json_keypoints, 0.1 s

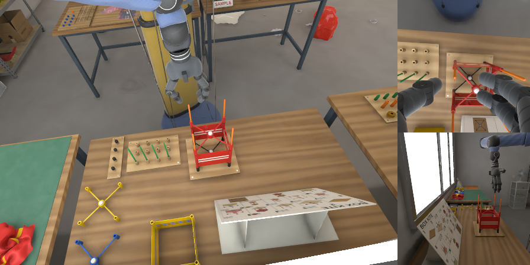R 596 -254 330, -4 11 -99, 42 90 8, 54, tips 0 -45 177, 15 31 178, -15 31 178. Base. Camera 1110 -499 869, -53 27 -80, 53 85 -7
{"arm": {"points": [600.8, -266.6, 448.8, 580.5, -287.1, 326.7, 611.3, -220.6, 332.5], "thumb": [0.0, -44.6, 177.2], "index": [15.2, 31.4, 177.7], "middle": [-15.2, 31.4, 177.7]}, "base": [0.0, 0.0, 0.000]}

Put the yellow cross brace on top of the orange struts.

{"arm": {"points": [603.2, -307.9, 448.7, 585.1, -324.7, 327.0, 611.6, -267.4, 331.7], "thumb": [0.0, -34.3, 176.6], "index": [15.2, 31.8, 177.5], "middle": [-15.2, 31.8, 177.7]}, "base": [0.0, 0.1, 0.000]}
